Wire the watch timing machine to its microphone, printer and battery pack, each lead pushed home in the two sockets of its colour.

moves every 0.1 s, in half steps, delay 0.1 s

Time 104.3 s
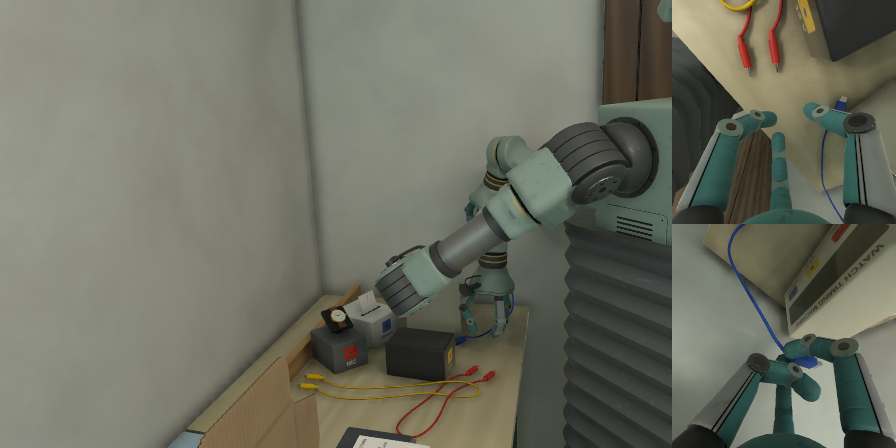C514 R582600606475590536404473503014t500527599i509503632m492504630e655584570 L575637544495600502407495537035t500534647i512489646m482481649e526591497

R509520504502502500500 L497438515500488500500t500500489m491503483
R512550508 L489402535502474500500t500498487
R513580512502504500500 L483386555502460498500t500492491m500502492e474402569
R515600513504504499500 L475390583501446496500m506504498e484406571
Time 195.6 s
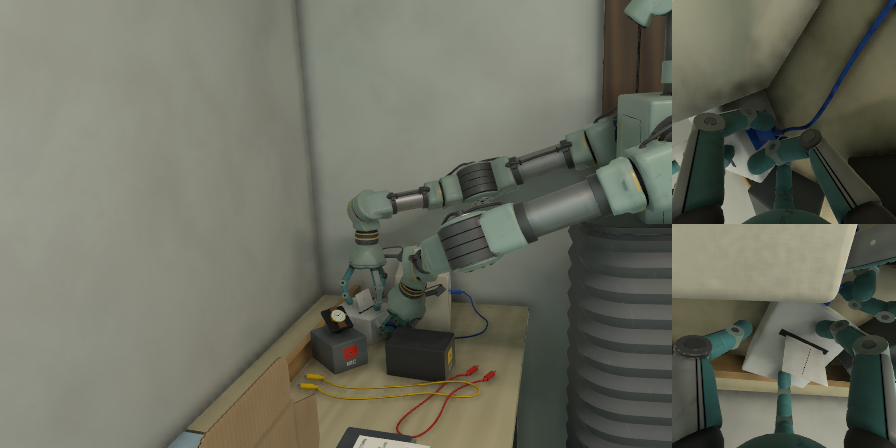C514 R511635595496600495437493422079t500451647i542524647m459524646e584565597 L526648576479585549577545455029t500472602i517490634m483490634e554569484

Li493504496m507504496
Ri501500500m497501500 Li493504497m507504497
Lt500500498i493503497m507503497
Lt500501498i494503497m507503497
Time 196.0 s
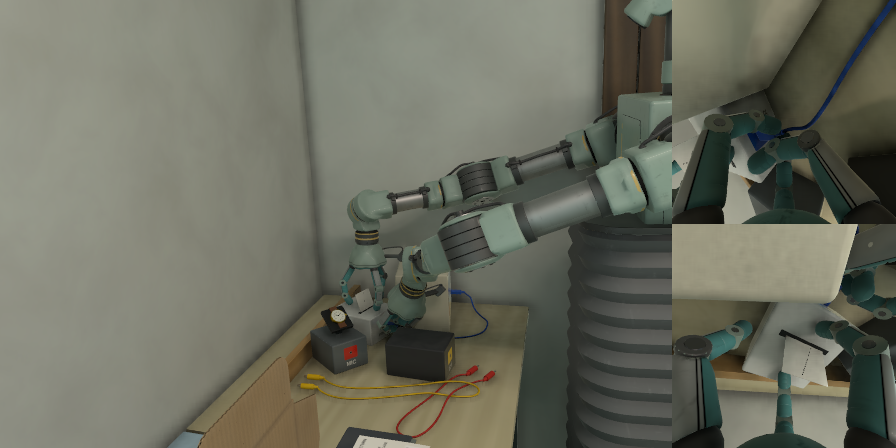C514 R511635595496600494437493423080t500451647i541524646m459524646e584565597 L526648576479585549577545455018t500472602i510495631m490495631e554569484

Rm498500501 Lt500501498i493503497m507503496
hold
Li493501496
Lm507501496
Lt500499501
Rm497500500
R509498494502510500500
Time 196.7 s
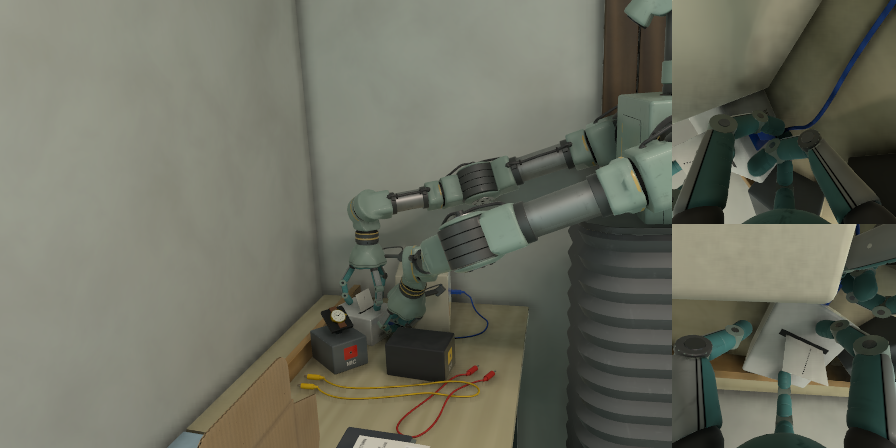C514 R511635595496600495437493422080t500451647i542524646m459524647e584565597 L526648576479585549577545455015t500472601i508497631m491496631e553569484

R514498487503524497500
R517502484503530497500
R517508484m498499500 L502496500
R518516490 L500496500
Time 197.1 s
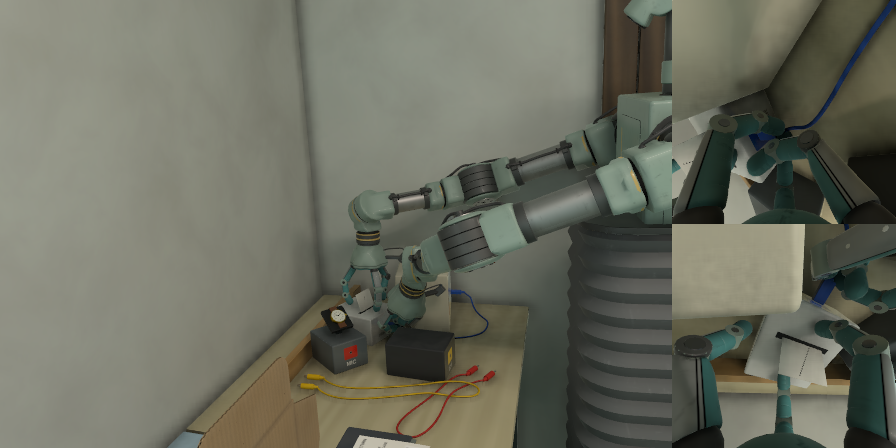C514 R512635594496600496429494430082t500451647i541522646m455526647e584566598 L526648576479585549577545455015t500472601i508497631m491496631e553569484

R519524492i501503501m502498500 L497496503
R521528493i502503501 L491494504
R523532495i504503502m506497501 L489492506
R522532495m509496501 L485492507
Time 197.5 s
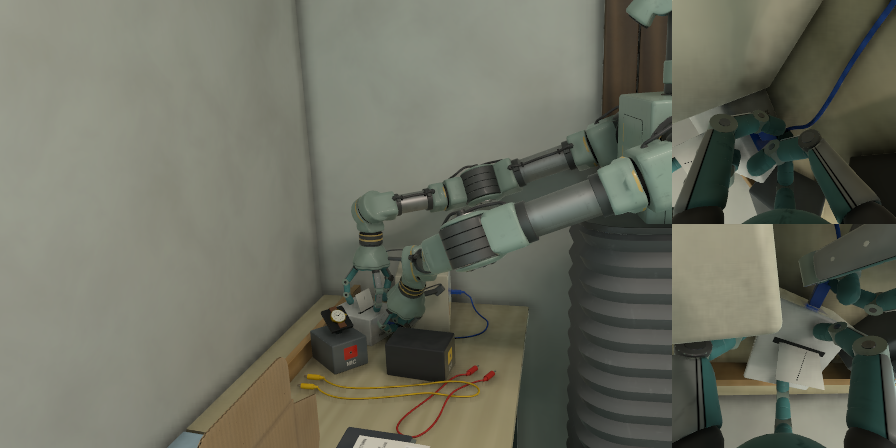C514 R513635593495600496427493432083t500451647i537523645m450527646e586568600 L526648576479585549577545455015t500472601i508498630m491498630e554569485

R522534495i508502503m512495501 L486492509
Ri510502503m515494500 L486492509t500501498
Ri512502504m517494500 Lt500501499i495497499m505497499
Ri514503504m518493500 Lt500501498
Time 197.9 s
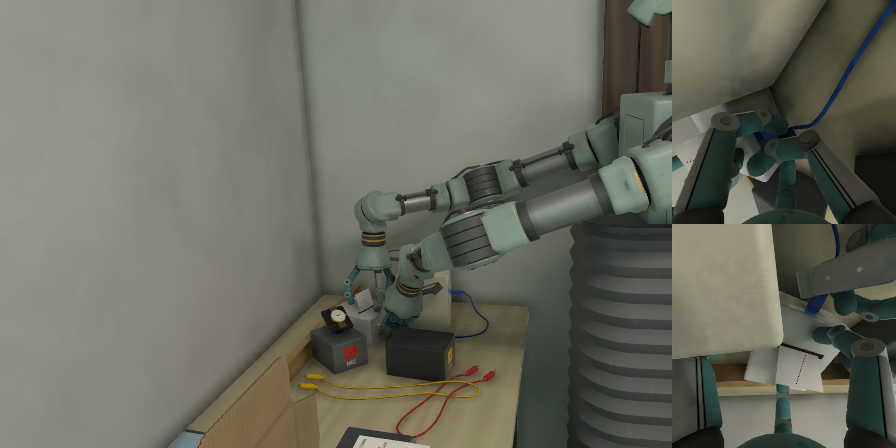C514 R514635592493600495427492432082t500451647i534525645m450527646e587569602 L525647577479585549577545455014t500472600i508502629m491501629e554569486

Ri516503504m517493500 Li496495500
Ri517503503m516493499 Lm504495500
Ri519503503m515494499
Ri520503503m513494499
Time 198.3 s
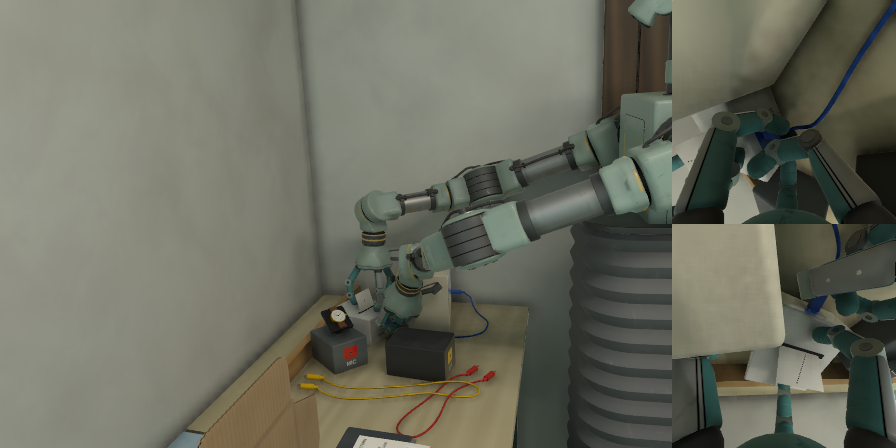C514 R514635593493600495427492432077t500451647i534525645m458525646e587569602 L524647577479585549577545455014t500473599i508502628m491502629e554569486

R517534494i521503503e495508487 L490496508
R519534492i523503503e498508490 L484498512
R520534490i524503503m509495500 L481498514
R520534490i526503502m508495500 L479498517t500500499
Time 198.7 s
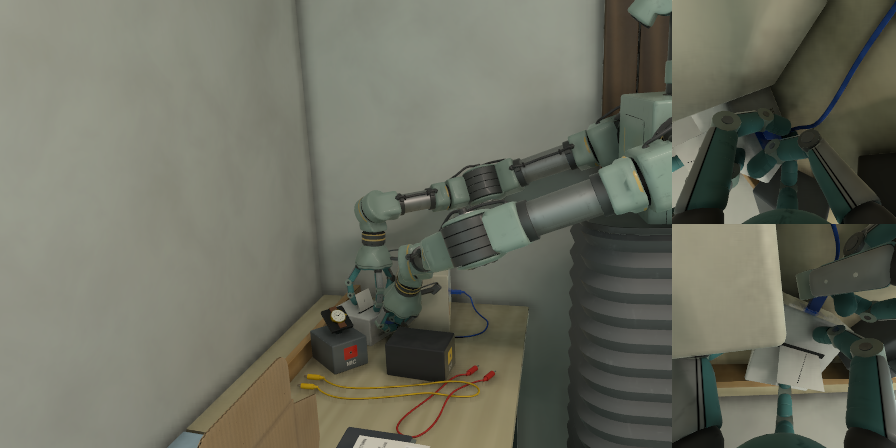C514 R514635593493600495427492433075t500451647i534525646m461524646e587568602 L524647577479585549577545455015t500473599i508504627m491504628e554569487

Ri528504502 L481498516i498495501m503495501
R519536492505498493500i530504501m507495500 L483498514
Ri532505501
Ri534505501 Lt500500501
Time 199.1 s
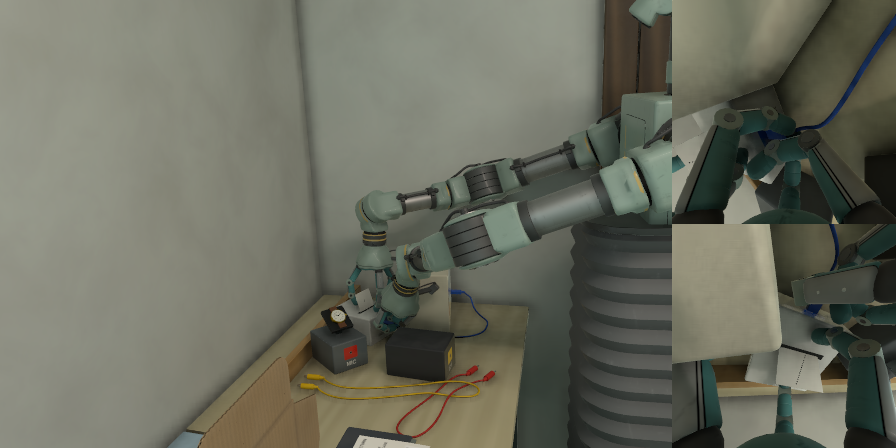C514 R514635592493600495426492433075t500451647i532525646m460524647e587568603 L523647578479585549577545455018t500473598i508509624m490508625e555569488

Ri536505500m507494500
R517536492i537505500m506494500
Ri536504499
Ri533502498
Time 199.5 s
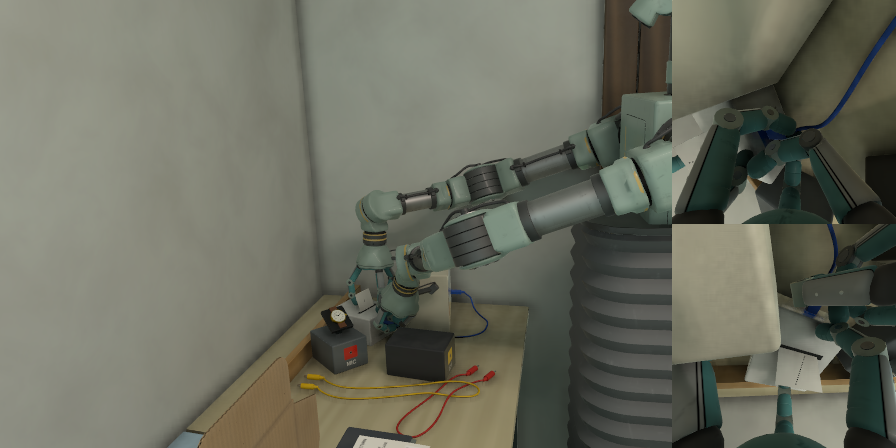C514 R514635592494600495426492433080t500451647i541526647m459524647e587568603 L523647578479585549577545455019t500473599i508509624m490508625e555569489

Ri530501497m506494499 L486498511
R517536492i528500497 L486500513
R519536492i527500497 L485504515
Ri527499497m505494500 L483504518498500500500
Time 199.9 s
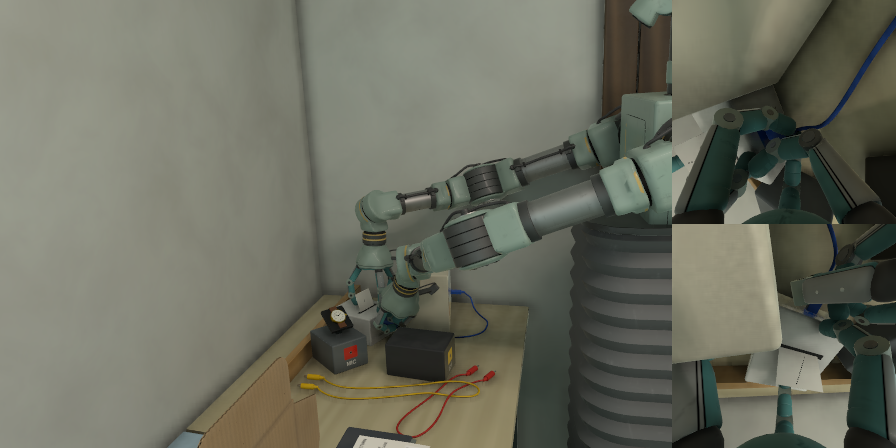C514 R514635592494600494426491433082t500451647i544527647m460525647e587568603 L523647578479584549577546455018t500474598i508509624m490508625e555569488

R519536492i526499497m505494500 L481504518
R519536492i526498498
hold
Rm506494500
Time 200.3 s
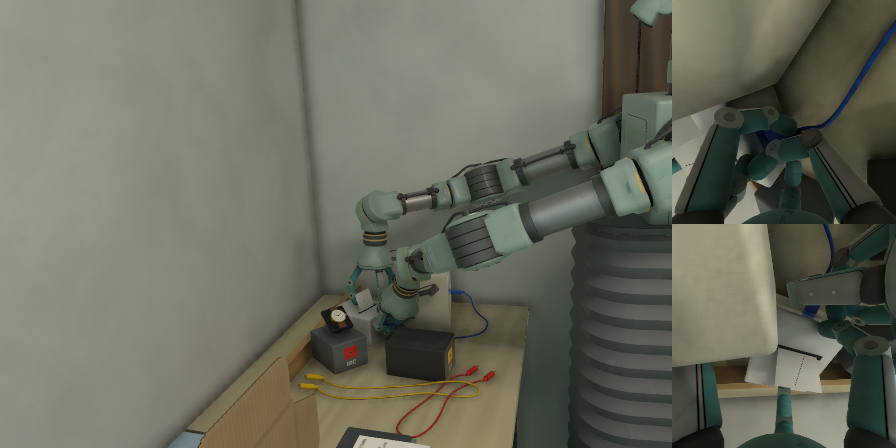C514 R515635592493600495426492434082t500451647i543526647m458524647e587568603 L523648579478584550577546455018t500474597i509510622m490509624e556570489

Ri527497498
hold
Ri526497498 L485498515
R512532498i526496498m506494499 L490496510
R508528500 L497494503
R500522502m506494499 L503494497
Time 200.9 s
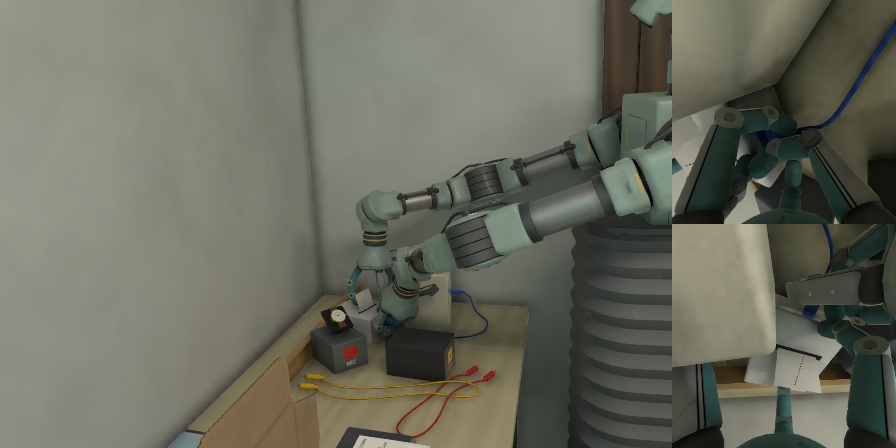C514 R514635592494600495426492434081t500451647i543526647m458524647e587568603 L523648579478584550577546455018t500474598i509510623m490509624e556570489

R497514505i524496498 L509494494
R499510504 L511494494
R501506504i516496498m500497501 L509496496
Ri507499499m497499502 Li497496501m504497500
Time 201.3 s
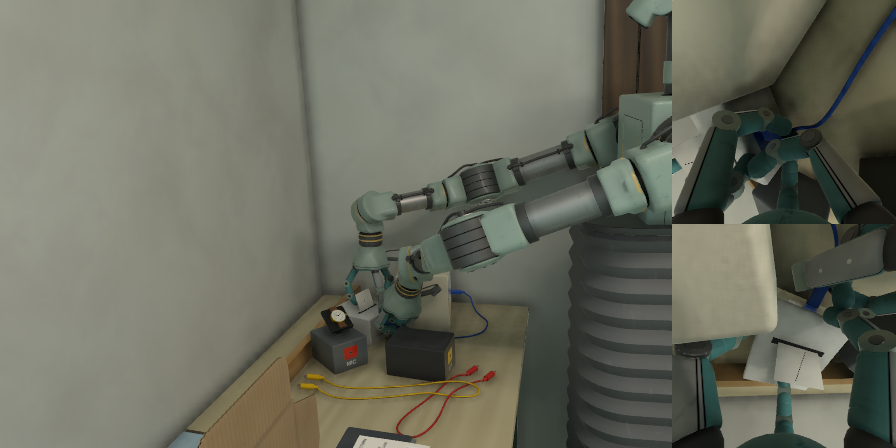C514 R512635593495600496426493433085t500451647i559521647m465520644e585567600 L524648577478584549577546455014t500473598i508504627m491503628e554569487

R506504501i501499500m495500503 Lt500499501
Ri496500500m492501503 Lt500499502m504498499
Ri493500500m491503503 L500496502i497497500
Ri491500500m489504502
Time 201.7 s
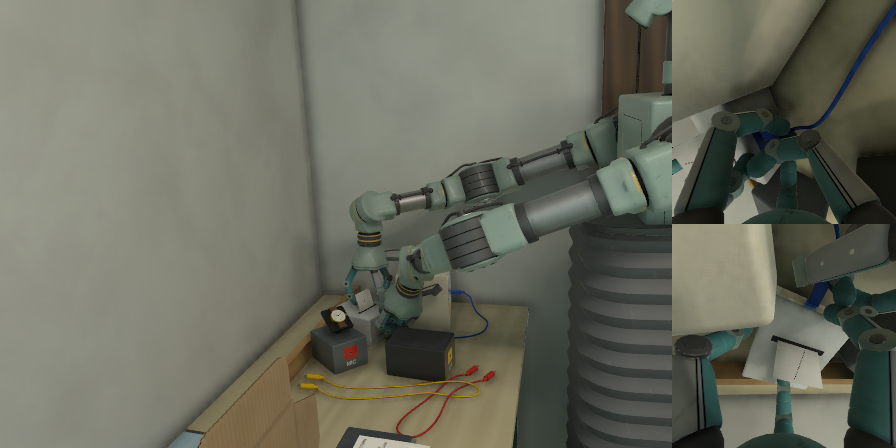C514 R512635592495600497427494432083t500451647i559520646m466519646e585566599 L524648577479585549577546455014t500473600i508503628m491502628e554569486

Ri488501500m488505502
Ri488503500m487506502 L502496500t500523523i505490506m495493505
R507504503i489501500m486507502 Lt500546532i514484506m486487506
R505502505i488501500m485508502 L504494499i516482506m485485506
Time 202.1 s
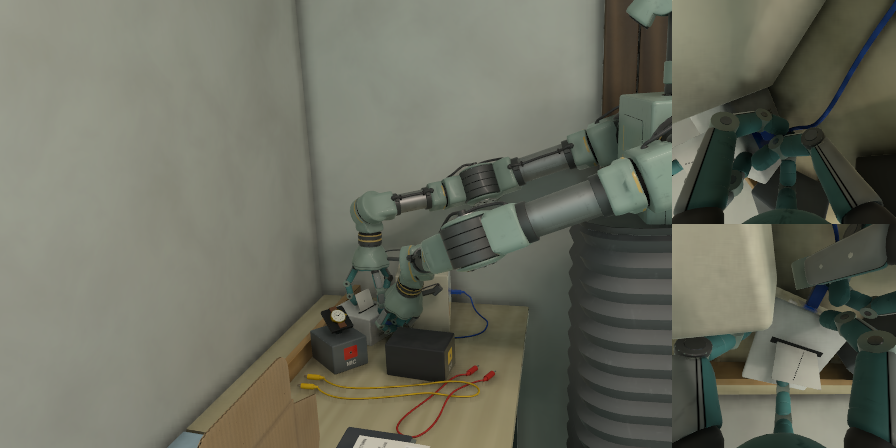C514 R512635592495600497427495432081t500451647i552521646m464519646e585566599 L525648577479585549577545455010t500482612i509500629m489500630e554569486

R503496505i487502500m485509502 L502492498i516484504m487485503
R501490506i485503500m485509501 L507486492t500522509i505495501m497493500e492486493
R499484506i484503500m484510501 L506470491t500516506i498502499m502500499e487476486
R501480504i482503500m488509500 L503444485t500506502m504504499e479458478
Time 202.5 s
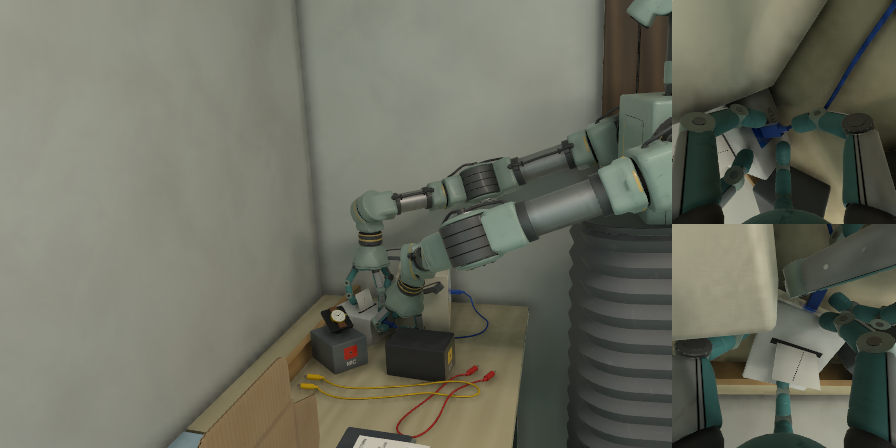C514 R512635593496600497427495432085t500451647i545523647m454525648e585566599 L525646577479585549577545455036t500521633i524484634m476485634e554568486

Ri499500500m504499499 L506426478t500499499i496504499
Ri505500500m509496499 L507428476i498502499m502502499
Rm510495499 L508446480t500498499
Ri504500500 L506470489
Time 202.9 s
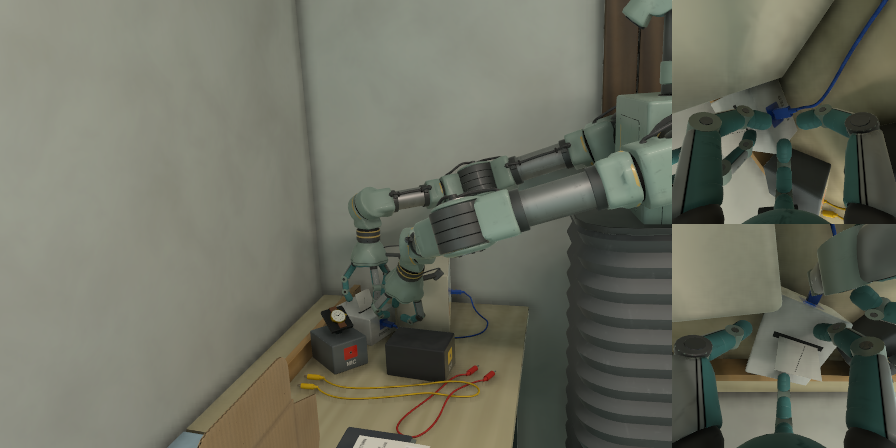C514 R512633593496600497427495432082t500451647i539524646m454526647e585565600 L525636574479585549577545455031t500524633i520488633m480488633e550561481

Lt500499500
hold
hold
hold
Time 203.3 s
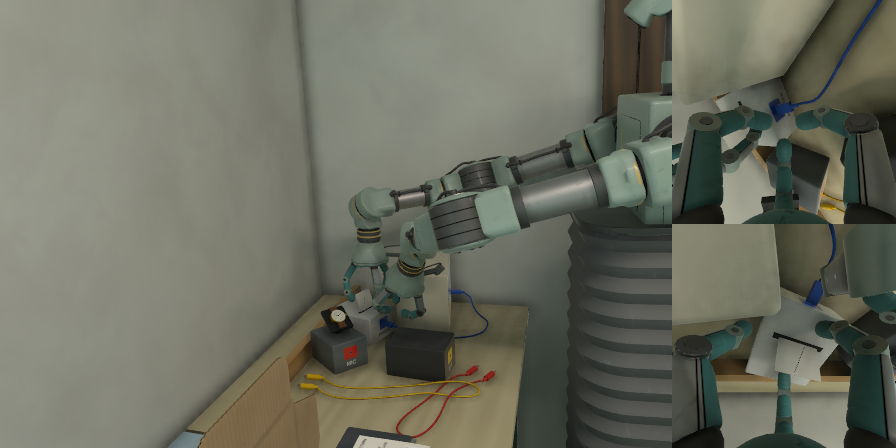C514 R512633593497600497427495432080t500451647i541524646m458525646e585565600 L526634573479585549577545455030t500523633i520488633m480488633e549559479

hold
L496476482498506502500
L491460465493516506500
L494454434486532513500
L510462410479548517500
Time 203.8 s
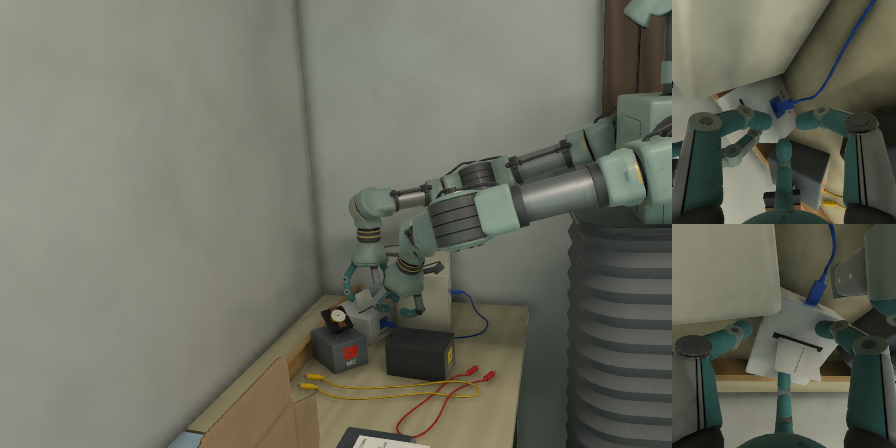C514 R512633593497600497427495432080t500451647i541524646m458525646e585565600 L525633572479585548576545454030t500523633i520488633m480488633e548557477

L532476399476560519500
L547486402474568522500
L559494410474572520500
L562498417474574520500e494468454
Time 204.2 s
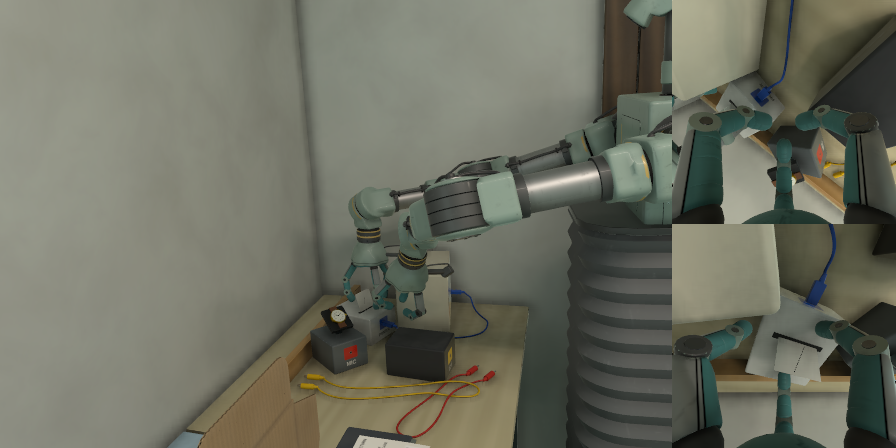C514 R512633593497600497427495432080t500451647i541524646m458525646e585565600 L528627557484589543553545428030t500522633i520488633m480488633e545549466

L564500425475574518500e496470462
L565504429475574518500e498474470
L566508433477574515500e499480474
L568512435479576515500e500488480
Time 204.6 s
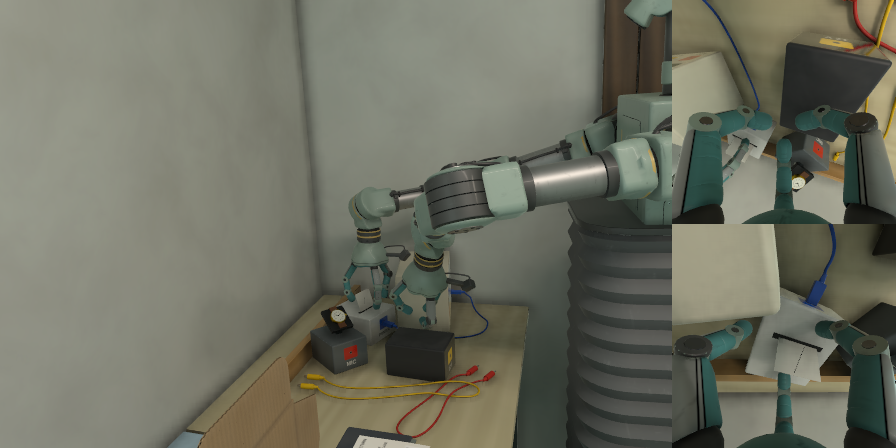C514 R512633593497600497427495432080t500451647i541524646m458525646e585565600 L538627545490593536514537408030t500522633i520488633m480488633e544544458

L571520438480576512500e500496482
L575524441482576510500e501502485
L581532440482576510500e501506494
L586538441483576508500
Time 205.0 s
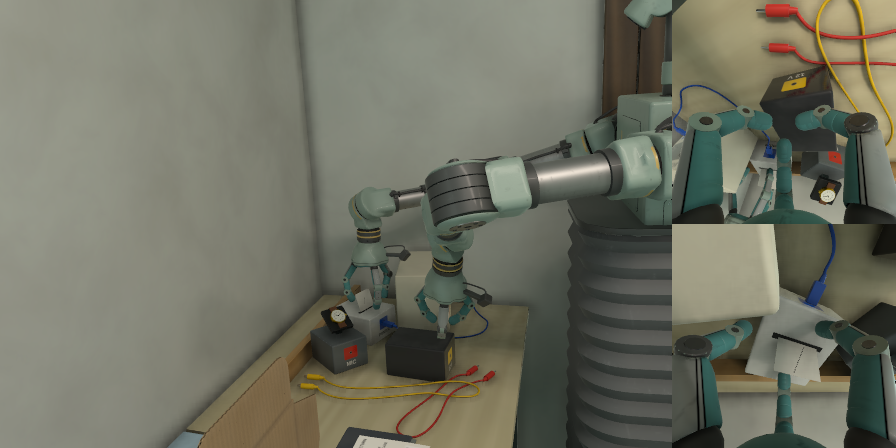C514 R512633593497600497427495432080t500451647i541524646m458525646e585565600 L549630534496596528472526408030t500522633i520488633m480488633e544542455

L584544441487568507500
L579544449491558504500
L563544458492540502500
L545542470494524501500
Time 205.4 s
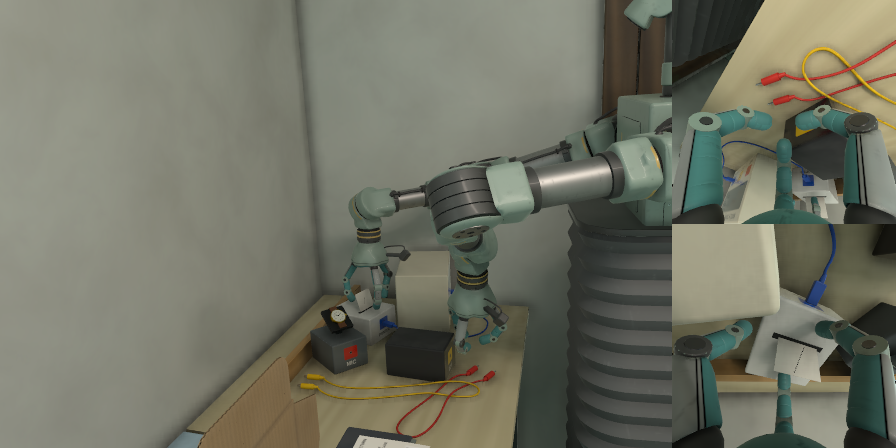C514 R512633593497600497427495432080t500451647i541524646m458525646e585566600 L562637525502598521438518424030t500522633i520488633m480488633e545545453

L525530484498512500500
L513516493
hold
hold
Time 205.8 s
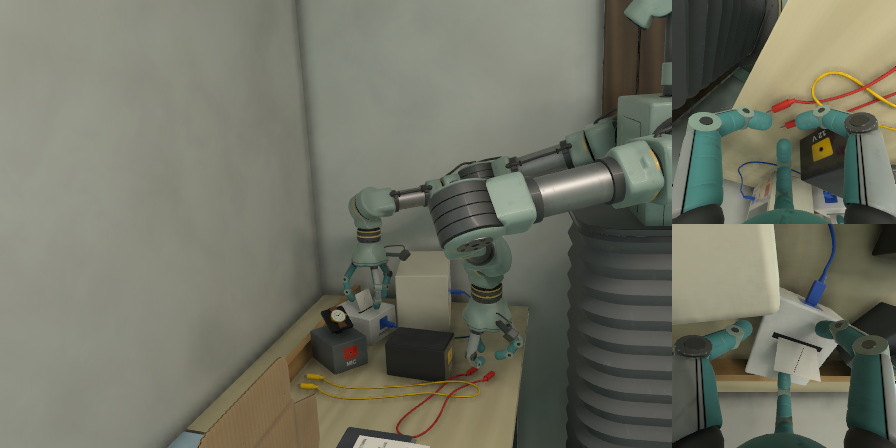C514 R512633593497600497427495432080t500451647i541524646m458525646e585566600 L567643521504598519429516431030t500522633i520488633m480488633e545550453

hold
Lt500494503
Lt500485505
Lt500479497
Lt500473484
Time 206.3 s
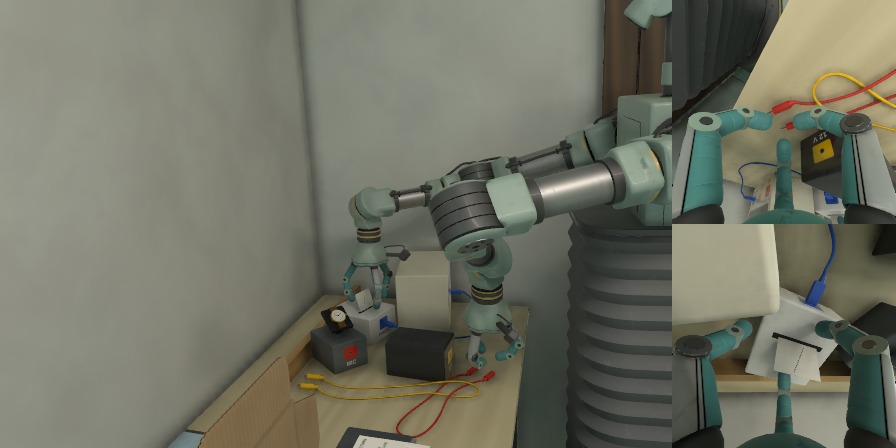C514 R512633593497600497427495432080t500451647i541524646m458525646e585566600 L567643521504598519429516431026t500517636i520488633m480488633e545550453

Lt500473481
Lt500476478
Lt500480479
hold
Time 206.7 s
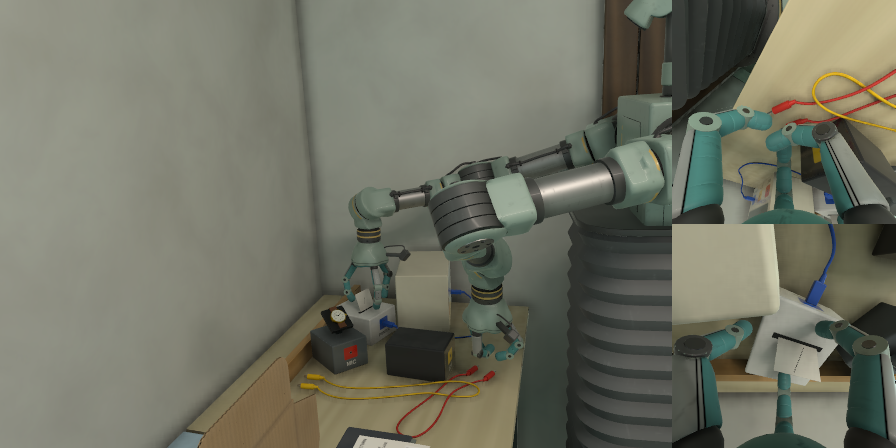C514 R512633593497600497427495432080t500451647i541524646m458525646e585566600 L567643521504598519429516431023t500488621i520488633m480488633e545550453

hold
L494516489500496500500t500499495
L486534481500494500500t500500497
L483550477
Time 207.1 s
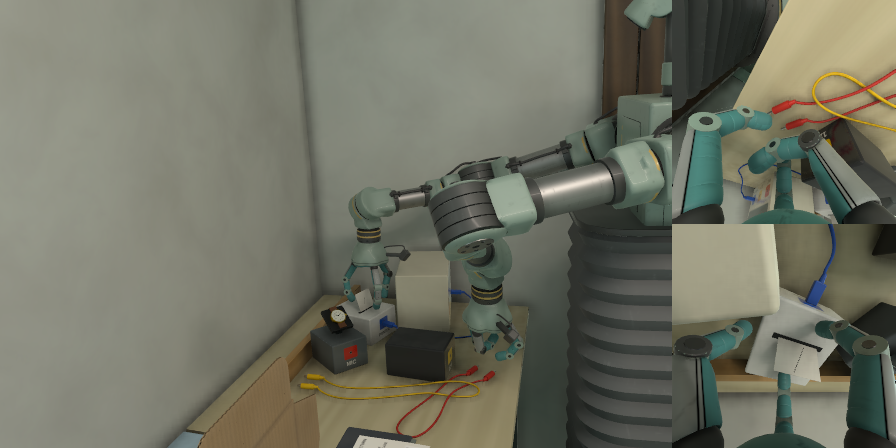C514 R512633593497600497427495432080t500451647i541524646m458525646e585566600 L567643521504598519430516431033t500472603i520488633m480488633e545550453

L488554482500496500500
L494550489
L499542496t500499501
L502526498t500499502
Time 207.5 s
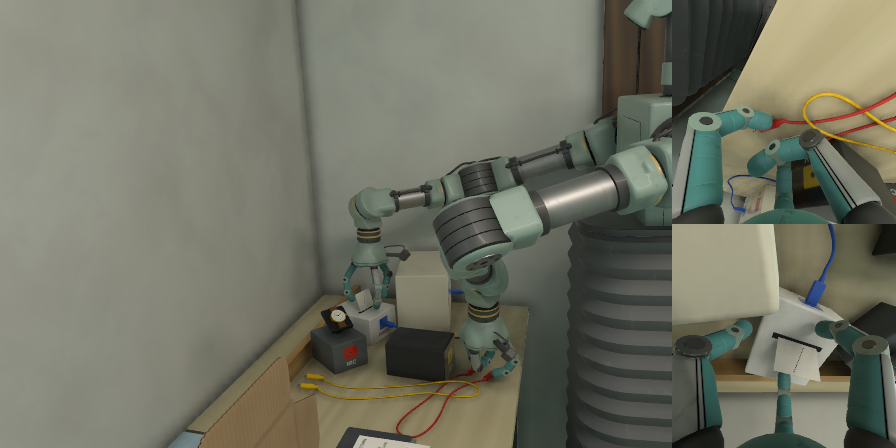C514 R512633593497600497427495432080t500451647i541524646m458525646e585566600 L565652518504598519432516429033t500472600i520488633m480488633e547556450

hold
hold
Lt500500501
hold
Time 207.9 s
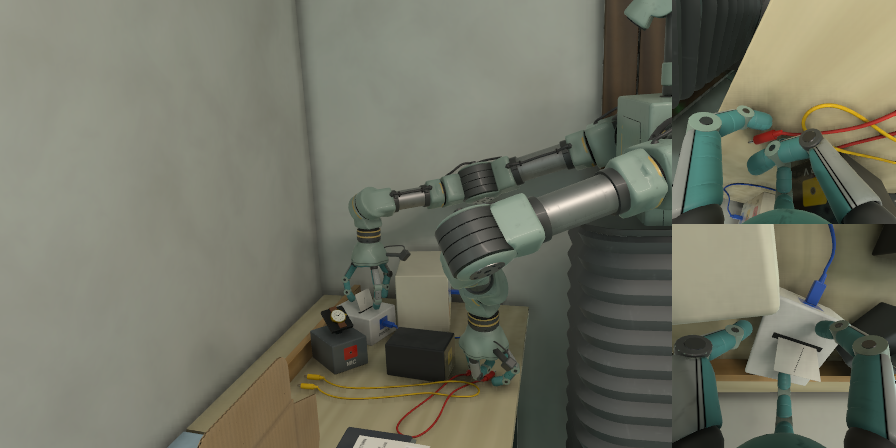C514 R512633593497600497427495432080t500451647i541524646m458525646e585566600 L564656518503598519432516429034t500471602i520488633m480488633e547559450

hold
Li496503502m504502502
Li495503500m505503500
Li494503500m506503500
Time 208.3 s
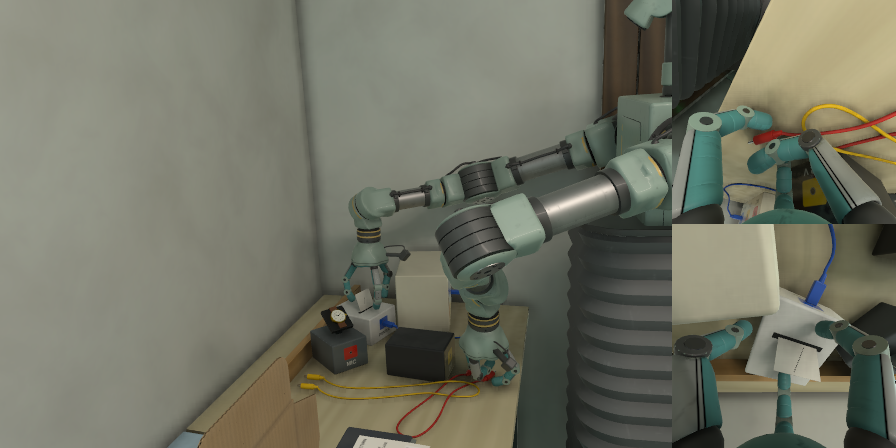C514 R512633593497600497427495432080t500451647i541524646m458525646e585566600 L564656518503598519432516429033t500471603i519489633m480489633e547559450

Li494503499m507504498
Li494504498m507504498
Li494504497m507504497
Lt500500498i493504497m507504497
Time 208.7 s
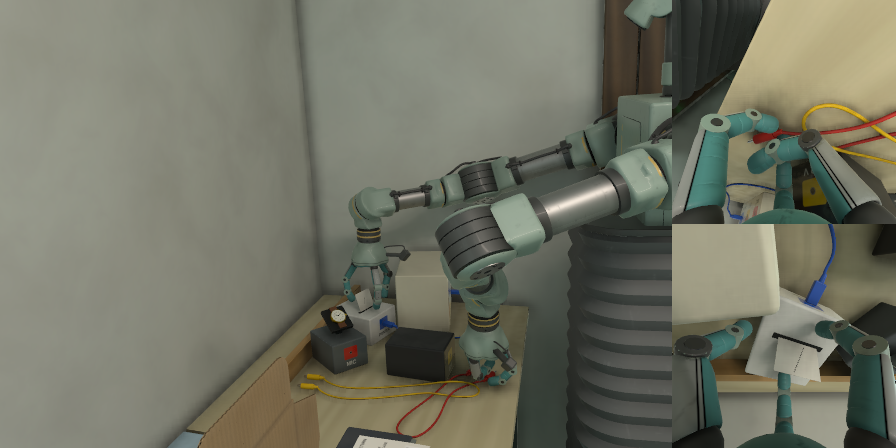C514 R512633593497600497427495432080t500451647i541524646m458525646e585566600 L564656518503598519432516429022t500472603i512493632m488493632e547559450

Lt500501498i493504497m506504497
Lt500501498i493503497m507503497
Lm507502496
Li494501496
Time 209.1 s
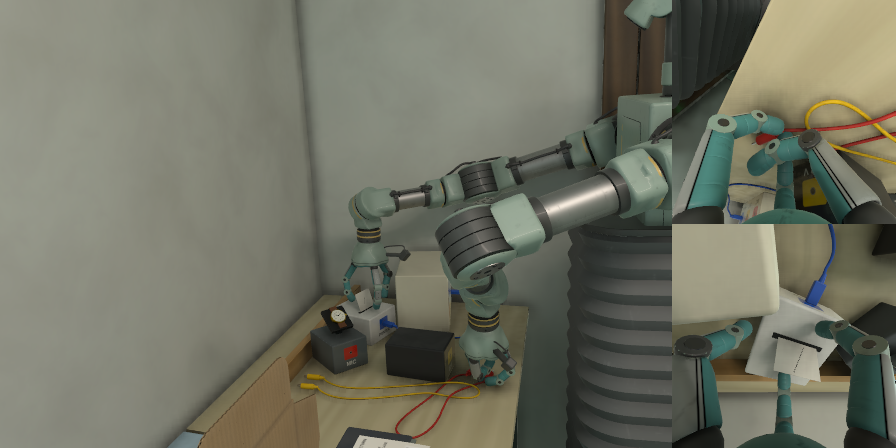C514 R512633593497600497427495432080t500451647i541524646m458525646e585566600 L565656518503598519432516429015t500472601i509497631m491497631e547559450

Lt500499501
hold
Lt500500498
hold
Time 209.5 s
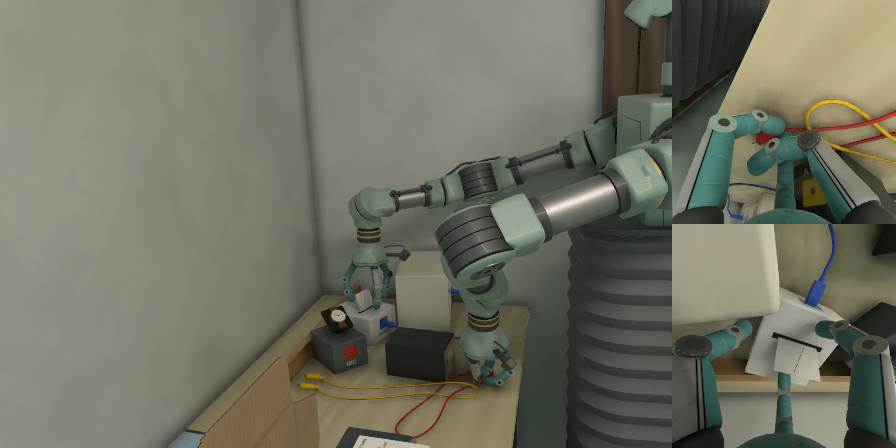C514 R512633593497600497427495432080t500451647i541524646m458525646e585566600 L565656518503598519432516429015t500472601i509497631m491497631e547559450

hold
L502498502
hold
hold
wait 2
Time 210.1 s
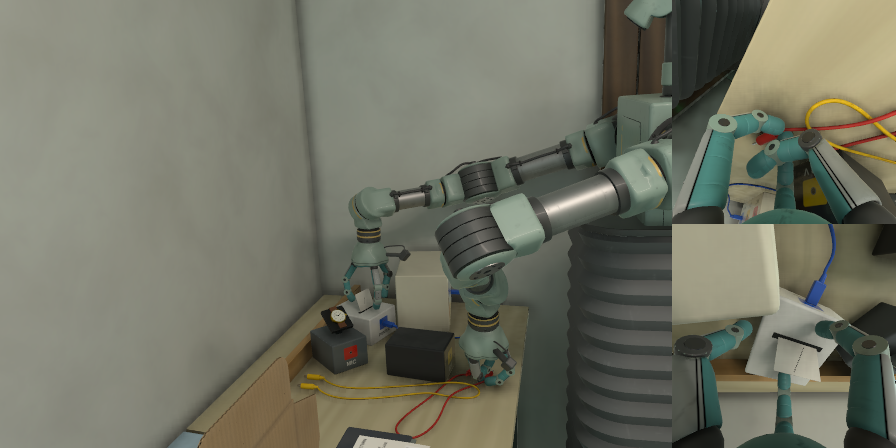C514 R512633593497600497427495432080t500451647i541524646m458525646e585566600 L564656518503598519432516429015t500472599i509497631m491497631e547559450

hold
hold
hold
hold
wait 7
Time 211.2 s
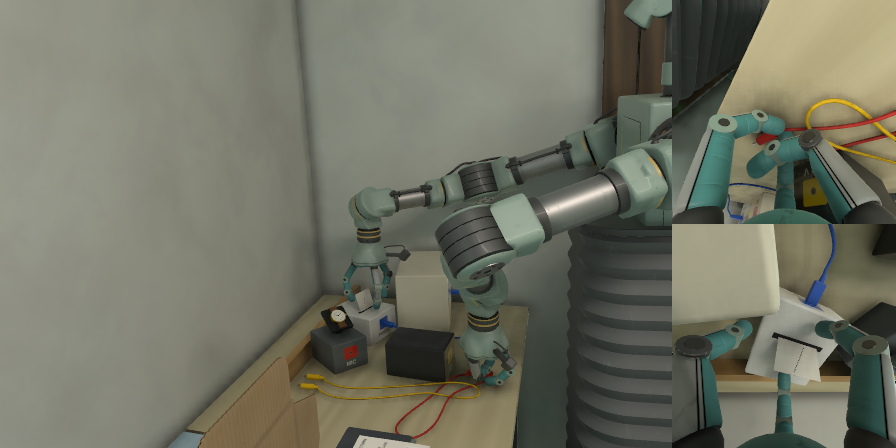C514 R512633593497600497427495432080t500451647i541524646m458525646e585566600 L565656518503598519432516429015t500472599i509497631m491497631e547559450

hold
hold
hold
hold
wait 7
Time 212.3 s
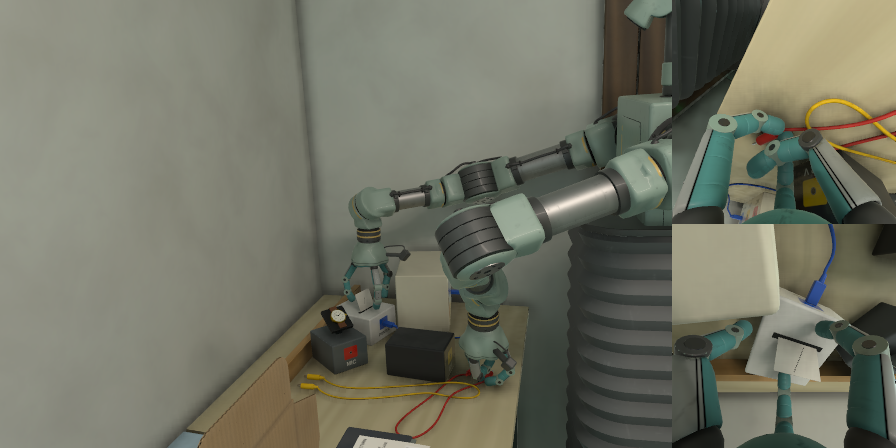C514 R512633593497600497427495432080t500451647i541524646m458525646e585566600 L564656518503598519432516429015t500472599i509497631m491497631e547559450

hold
hold
hold
hold
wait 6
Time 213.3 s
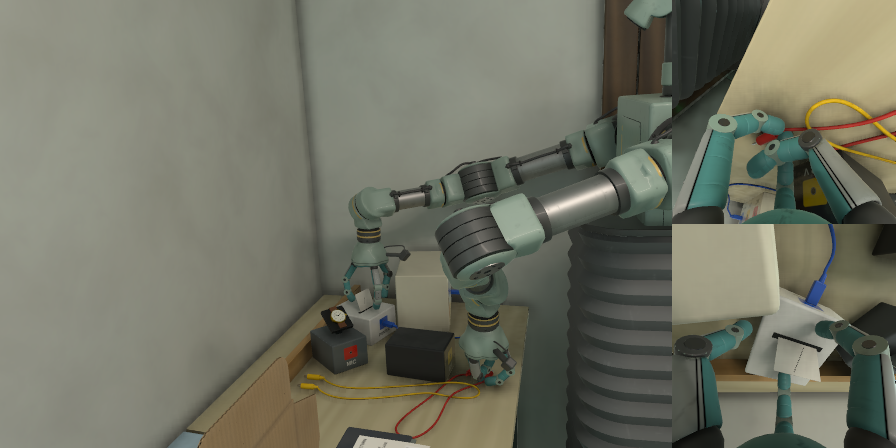C514 R512633593497600497427495432080t500451647i541524646m458525646e585566600 L564656518503598519432516429015t500472599i509497631m491497631e547559450

hold
hold
hold
hold
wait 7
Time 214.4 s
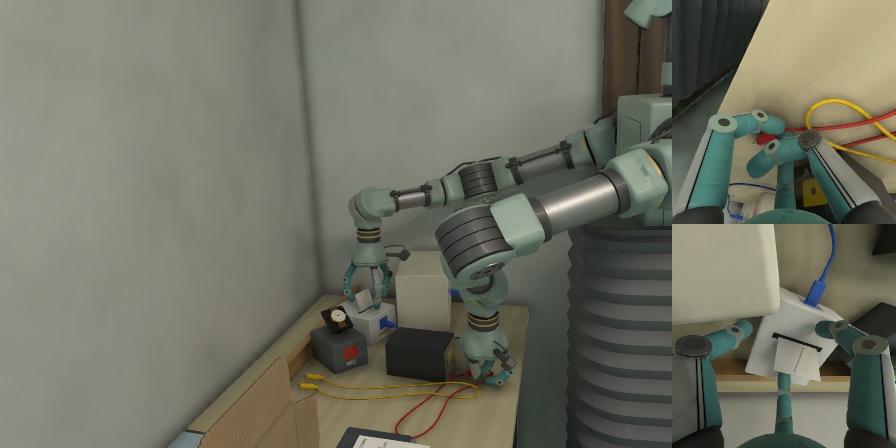C514 R512633593497600497427495432080t500451647i541524646m458525646e585566600 L564656518503598519432516429015t500472599i509497631m491497631e547559450

hold
hold
hold
hold
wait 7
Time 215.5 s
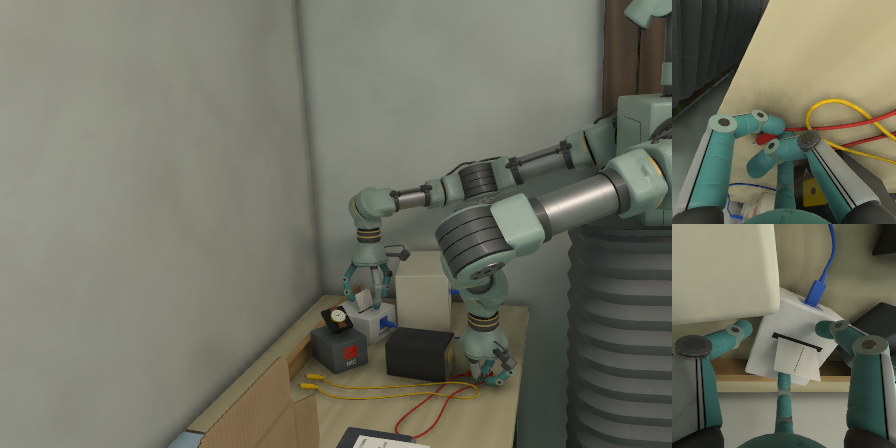C514 R512633593497600497427495432080t500451647i541524646m458525646e585566600 L564656518503598519432516429015t500472599i509497631m491497631e547559450

hold
hold
hold
hold
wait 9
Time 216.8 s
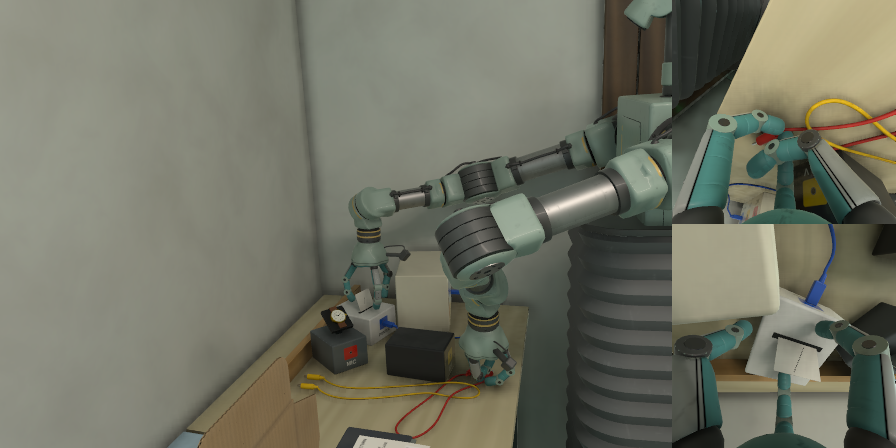C514 R512633593497600497427495432080t500451647i541524646m458525646e585566600 L564656518503598519432516429015t500472599i509497631m491497631e547559450

hold
hold
hold
hold
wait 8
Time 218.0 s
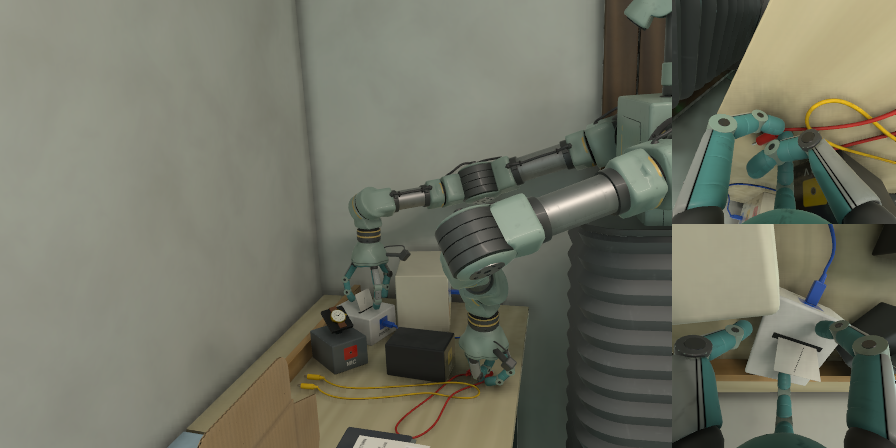C514 R512633593497600497427495432080t500451647i541524646m458525646e585566600 L564656518503598519432516429015t500472599i509497631m491497631e547559450

hold
hold
hold
hold
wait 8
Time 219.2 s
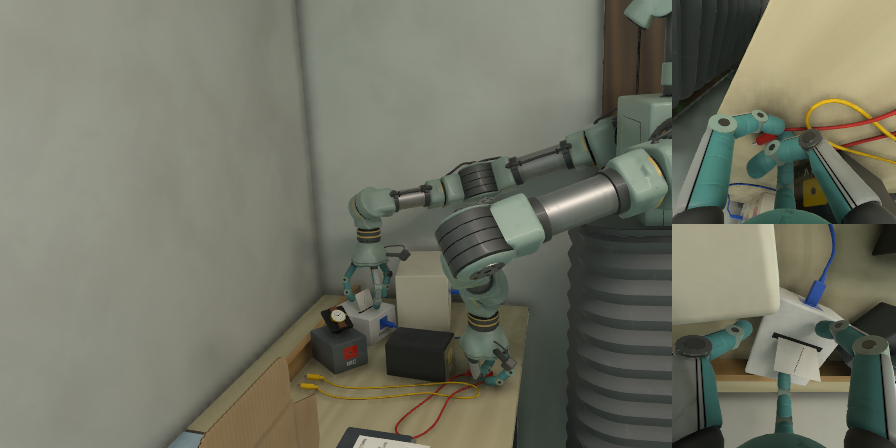C514 R512633593497600497427495432080t500451647i541524646m458525646e585566600 L564656518503598519432516429015t500472599i509497631m491497631e547559450

hold
hold
hold
hold
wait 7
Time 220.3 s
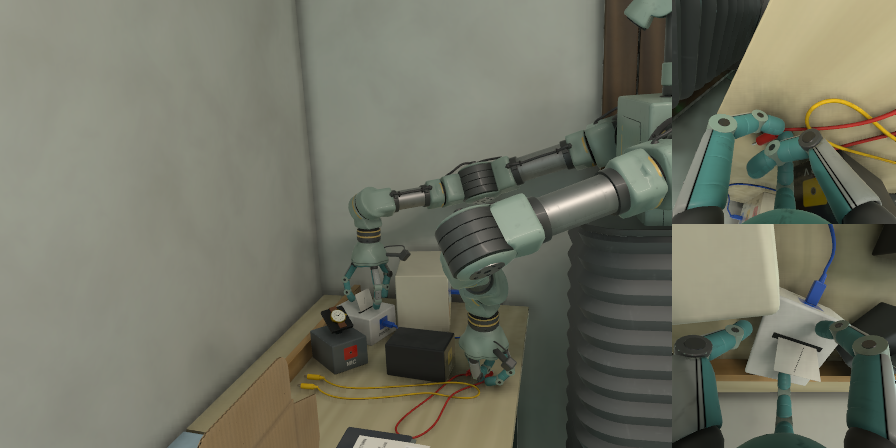C514 R512633593497600497427495432080t500451647i541524646m458525646e585566600 L564656518503598519432516429015t500472599i509497631m491497631e547559450

hold
hold
hold
hold
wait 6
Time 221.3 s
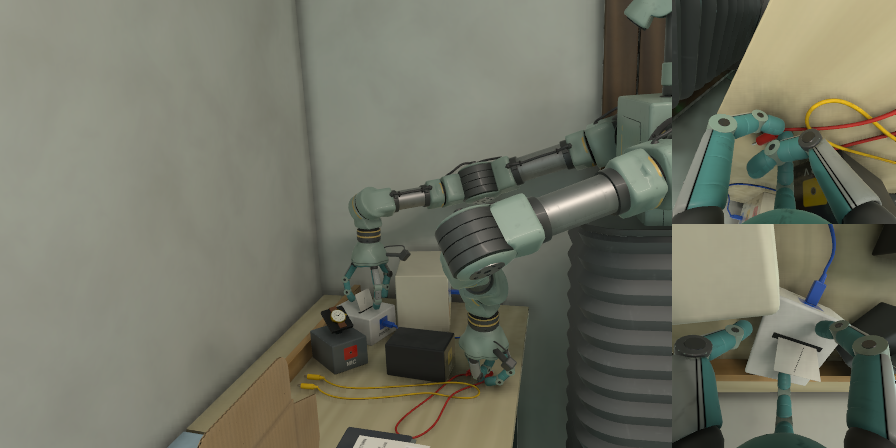C514 R512633593497600497427495432080t500451647i541524646m458525646e585566600 L564656518503598519432516429015t500472599i509497631m491497631e547559450

hold
hold
hold
hold
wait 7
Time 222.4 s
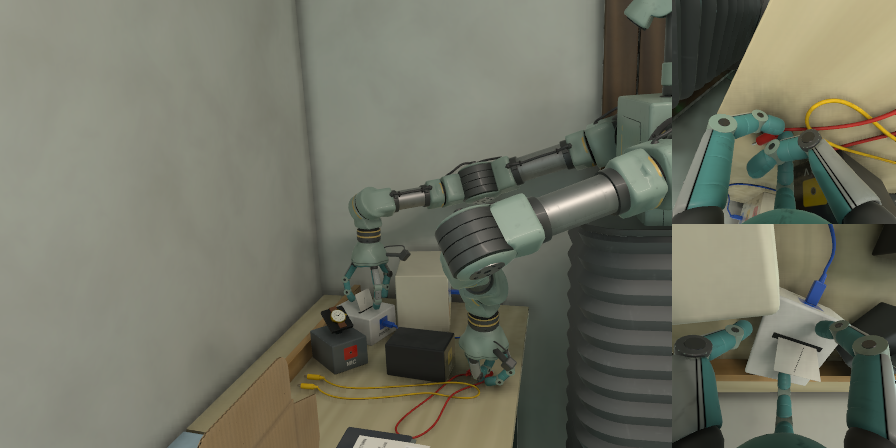C514 R512633593497600497427495432080t500451647i541524646m458525646e585566600 L564656518503598519432516429015t500472599i509497631m491497631e547559450

hold
hold
hold
hold
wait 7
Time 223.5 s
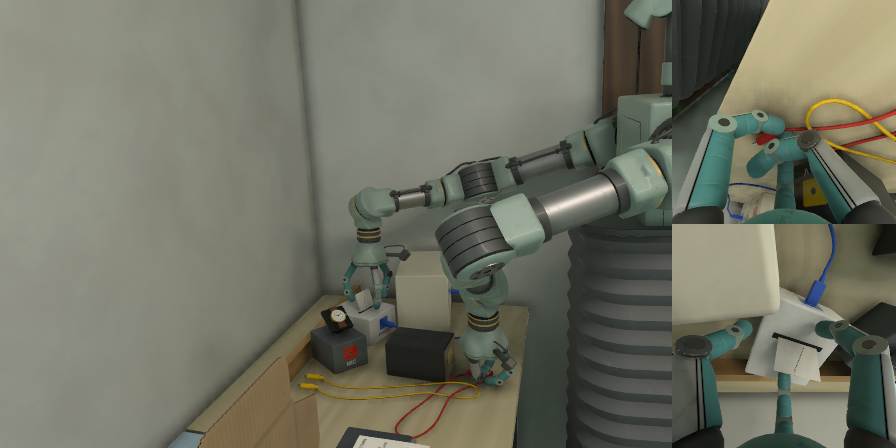C514 R512633593497600497427495432080t500451647i541524646m458525646e585566600 L564656518503598519432516429015t500472599i509497631m491497631e547559450

hold
hold
hold
hold
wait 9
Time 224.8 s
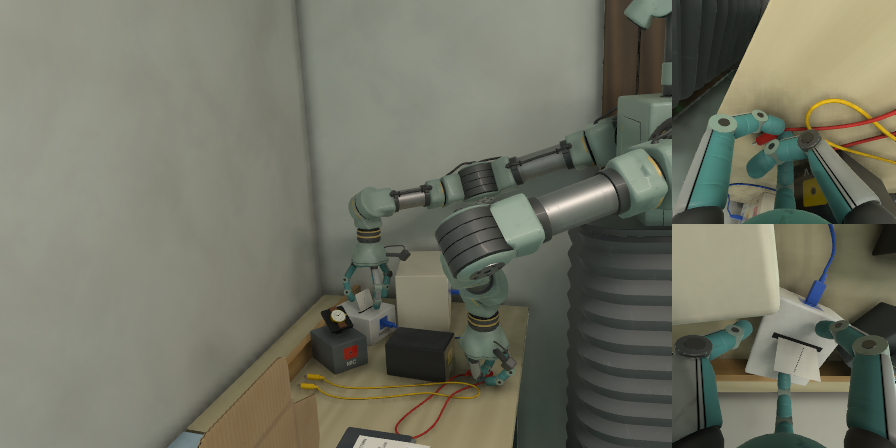C514 R512633593497600497427495432080t500451647i541524646m458525646e585566600 L564656518503598519432516429015t500472599i509497631m491497631e547559450

hold
hold
hold
hold
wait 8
